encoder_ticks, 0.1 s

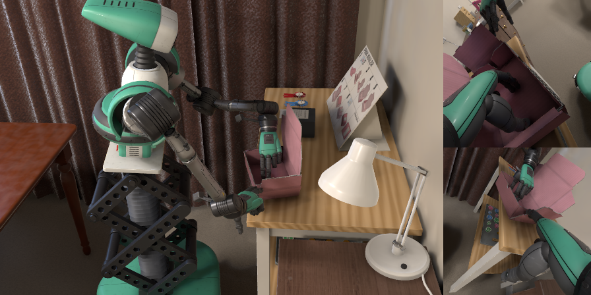R joints -12 125 -36 121 39 36 29, 336 -314 836, 14 22 -96, 49 83 26, 96, tips 15 -3 124, 27 144 97, 11 149 107, -10 40 66, -22 39 60. L joints 44 21 -48 99 66 -79 -42, 425 -37 817, 1 -1 -100, 7 100 -1, 63, tips 14 -8 125, 24 -86 125, 6 -86 125, -10 -40 66, -21 -40 59. Torso joints 235. Base. Camera 261 -1467 1798, 1 85 -52, 100 -4 -5
1916,3471,1636,3428,2491,2454,2379,96,15,-3,124,27,144,97,11,149,107,-10,40,66,-22,39,60,2546,2285,1500,3170,2800,1154,1569,63,14,-8,125,24,-86,125,6,-86,125,-10,-40,66,-21,-40,59,235,0,0,2048

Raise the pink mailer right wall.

1914,3472,1640,3428,2491,2453,2381,96,15,-3,124,27,144,96,11,154,100,-10,40,66,-21,39,60,2537,2289,1498,3159,2801,1159,1559,62,17,-7,125,24,-86,125,6,-82,126,-10,-40,66,-22,-40,59,235,0,0,2048
